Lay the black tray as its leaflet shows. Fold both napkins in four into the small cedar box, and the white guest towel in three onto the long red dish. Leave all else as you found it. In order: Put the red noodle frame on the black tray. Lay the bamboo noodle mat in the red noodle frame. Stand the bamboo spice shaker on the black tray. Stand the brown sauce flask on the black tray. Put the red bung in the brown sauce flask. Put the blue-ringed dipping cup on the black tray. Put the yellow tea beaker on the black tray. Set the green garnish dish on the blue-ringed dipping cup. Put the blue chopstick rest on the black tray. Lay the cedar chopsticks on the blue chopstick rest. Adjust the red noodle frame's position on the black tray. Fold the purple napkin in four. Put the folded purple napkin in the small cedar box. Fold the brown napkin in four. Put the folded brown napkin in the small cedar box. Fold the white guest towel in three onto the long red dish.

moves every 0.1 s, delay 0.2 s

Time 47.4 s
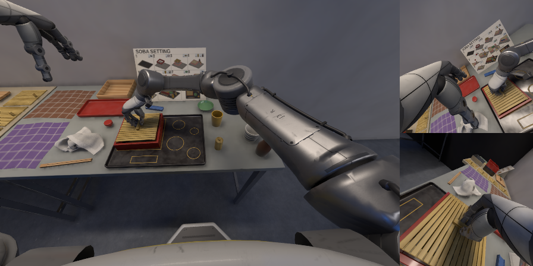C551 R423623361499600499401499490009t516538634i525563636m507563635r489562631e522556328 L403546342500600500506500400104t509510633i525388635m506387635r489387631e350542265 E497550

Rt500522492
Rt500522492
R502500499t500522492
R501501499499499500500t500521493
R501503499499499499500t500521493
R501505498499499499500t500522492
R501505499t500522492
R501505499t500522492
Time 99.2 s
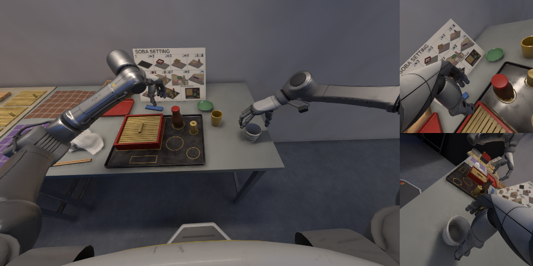C551 R562622357499600500400499504102t509492634i525610635m507611635r489611632e634545293 L445606385500600499467500406053t513484634i525414635m506414635r489414631e381586300 E497550

R499508499 L477518527501496500500
R499507499501501499500 L479518527501496500500
R499506499 L481517524501497500500
R499506498500500500500 L483515521501497501500
R500505499 L487512517501497501500
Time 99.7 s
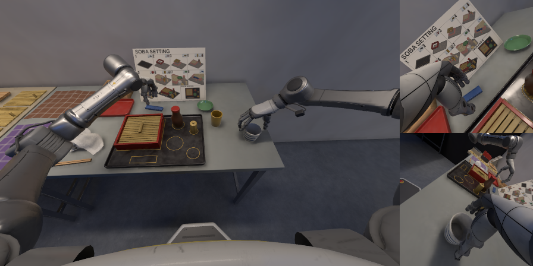C551 R562627357500600500400500504102t509492634i525610635m507611635r489611632e634547294 L431615399500600499476499403053t513484634i525414635m506414635r489414631e383587301 E497550

R500503499 L491508512
L496504505
L499500500
hold
hold
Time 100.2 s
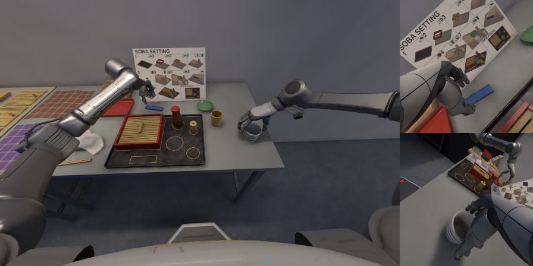C551 R562629357500600500400500504102t509492634i525610635m507611635r489611632e634549294 L425621408500600499480499402053t513484634i525414635m506414635r489414631e386587303 E497550

hold
hold
L500499499
L501499499
hold
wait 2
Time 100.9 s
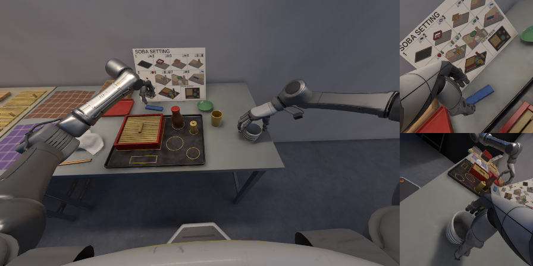C551 R562629357500600500400500504102t509492634i525610635m507611635r489611632e634549294 L425621408500600499480499402053t513484634i525414635m506414635r489414631e386587303 E497550

R499498499t501503500i500497500m500496500r500497500
R498498499t501505500i500496500m500495500r500496500
R498498499i500496500m500495500r500496500
R499499499500499500500t501504500i500496500m500495500r500496500
Rt501504500i500496500m500495500r500496500
Rt501505500i500496500m500495500r500496500
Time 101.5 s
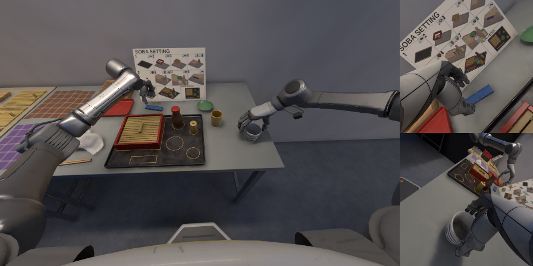C551 R561629357500600500400500504092t510497634i525605636m507605635r489607632e634548295 L425621408500600499480499402053t513484634i525414635m506414635r489414631e386587303 E497550

Rt501504500i500496500m500495500r500496500
Rt501505500i500496500m500495500r500496500
Rt501505500i500496500m500495500r500496500
Rt501505500i500496500m500495500r500496500
Rt500499500i500496500m500495500r500496500
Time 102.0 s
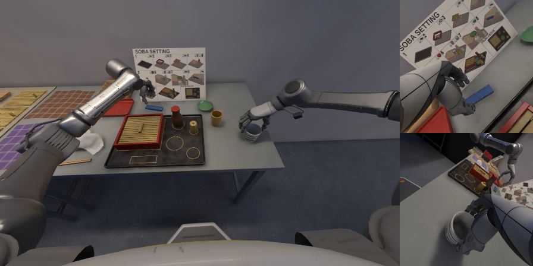C551 R561629357500600500400500503077t511504634i525598636m507597635r489600632e633549295 L425621408500600499480499402053t513484634i525414635m506414635r489414631e386587303 E497550

Ri500496500m500499500r500496500
Ri500496500m500501500r500496500
Ri500496500m500501500r500495500
R500494499t500505500i500499500m500498500r500495500
R500488499t501511500i499497500m500496500
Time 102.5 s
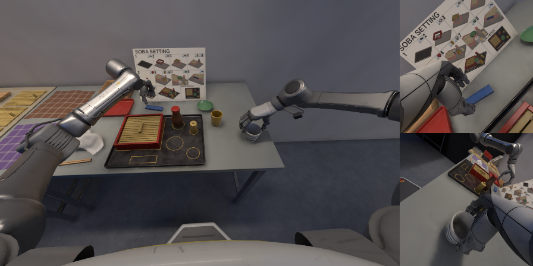C551 R561629357500600500400500503073t511504634i525593636m507595635r489594632e633549295 L425621408500600499480499402053t513484634i525414635m506414635r489414631e386587303 E497550

R499485499t501517500i499494500m500495500
R499484498t500515500i499492500
R499488499t500515499i499490499m500494499r500498500
R499494499t500514499m500493499
Rt500514499
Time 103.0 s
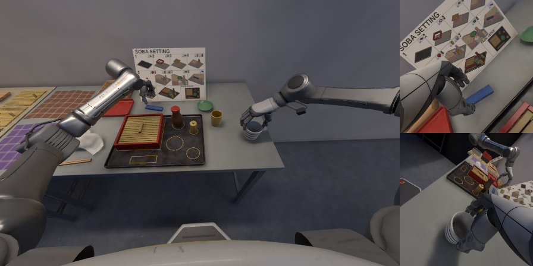C551 R561623357500600500400500503070t511507634i525594636m507594636r489590632e634546294 L425621408500600499480499402053t513484634i525414635m506414635r489414631e386587303 E497550

Rt500515500i500491500m500495500
Rt500516500
R497496497501500500500t500516500
R492492495502500499500t500515499i499491500
R486488493502500499500t500515499m500494499e497489503
R480486490502500499500t500515499e496489505 Le501497502
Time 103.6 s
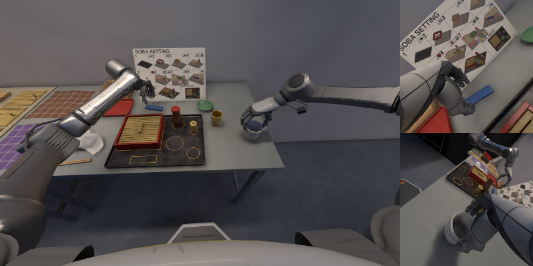C551 R561622356500600500400500503070t511507634i526593635m507593636r489588632e634545293 L425621408500600499480499402053t513484634i525414635m506414635r489414631e386587303 E497550

R473488490502501500500t500515500e493492508
R467492491501502500500t500515500e489496514
R465496491t500515500
R464497492500501500500t500515500
R464498492500502500500t500515499
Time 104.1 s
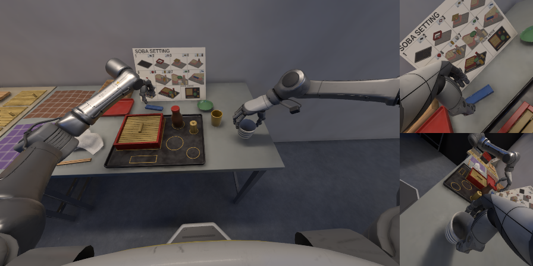C551 R549617353501600504400501505070t511507634i525593635m507593635r489588632e632540296 L425620408500600499480499402053t513484634i525414635m506414635r489414631e386586303 E497550

R464497492t500515499
R465497491501501501500t500515499
R465497491501502501500t500515500
R465497491t500515500 L500499499
R465497492500501500500t500515500
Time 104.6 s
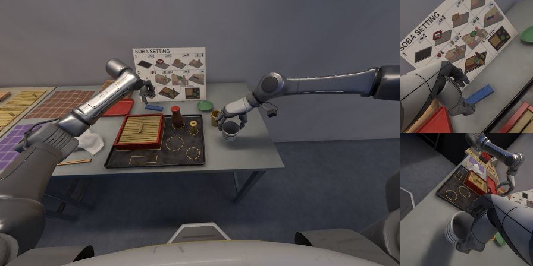C551 R529617349502600504400501508070t511507634i525593635m507593635r489588632e623538306 L425621408500600499480499402053t513484634i525414635m506414635r489414631e386586303 E497550

R465497491500502500500t500515499
R464497491t500515499
R464497491500501500500t500515499
R465497492500502500500t499515500
R465497492t499515500
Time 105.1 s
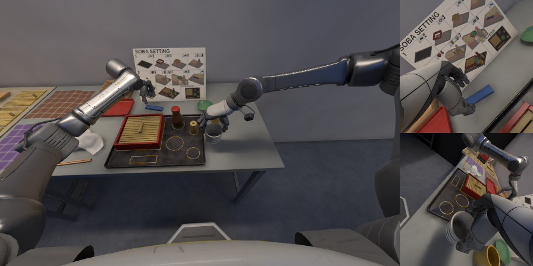C551 R510616344502600504401501511070t511507634i525593635m507593635r489588632e609533316 L425621408500600499480499402053t513484634i525414635m506414635r489414631e386586303 E497550

R465497491501502501500t499515500
R465497492t499515499e462487514
R466498494500501500500t499515499
R465499498500501500500t499515499
R465500502t499515500
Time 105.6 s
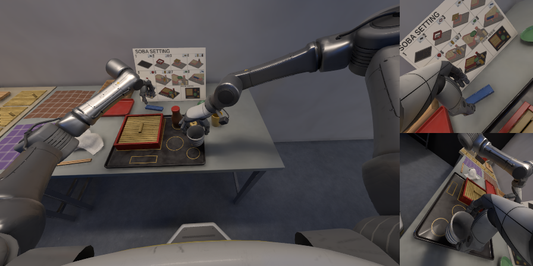C551 R491615341502600504401501515070t511507634i525593635m507593635r489588632e590525325 L426621408500600499480499402053t513484634i525414635m506414635r489414631e386586303 E497550

R466502506t499515500
R468503510t499515500
R474507510t499515499
R481513507t499515499
R490515503t499515499
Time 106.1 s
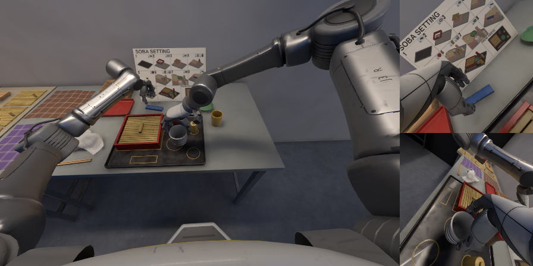C551 R472617343502600503401502515070t511506634i525593635m507593635r489588632e571525330 L426621408500600499480499402053t513484634i525414635m506414635r489414631e386586303 E497550

R497514501t499515499
R501509499t499515500
R502503499t499515500
Rt499515500
Rt499515499
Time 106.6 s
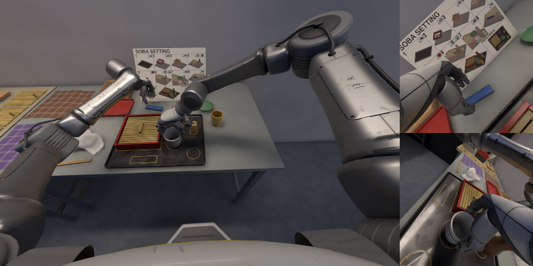C551 R466624345502600503401501515070t511507634i525593635m507593635r489588632e565531332 L426621408500600499480499402053t513484634i525414635m506414635r489414631e386586303 E497550

Rt499515499
Rt499515499
Rt499515499
R502498498500501500500t499515499
Rt499515500
Rt499515500
Rt499515500
